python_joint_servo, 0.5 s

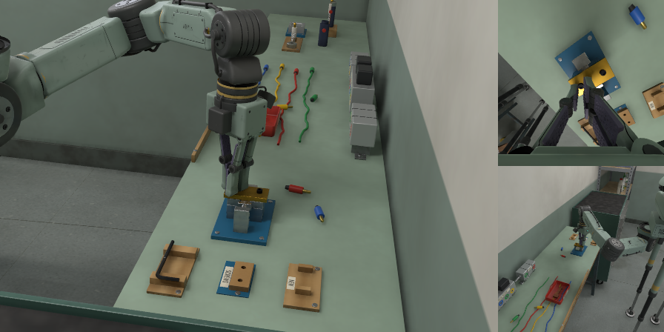R joints -60 102 74 115 -108 -99 70, 645 3 73, 0 0 -100, 78 -62 0, 8. Torso joints 569. Base. Camera 691 -896 543, -2 90 -44, 100 5 6
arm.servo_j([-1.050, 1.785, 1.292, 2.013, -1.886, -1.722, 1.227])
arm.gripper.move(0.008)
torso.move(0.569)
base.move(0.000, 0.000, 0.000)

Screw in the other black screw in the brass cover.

arm.servo_j([-1.070, 1.788, 1.289, 2.019, -1.892, -1.719, 2.313])
arm.gripper.move(0.006)
torso.move(0.568)
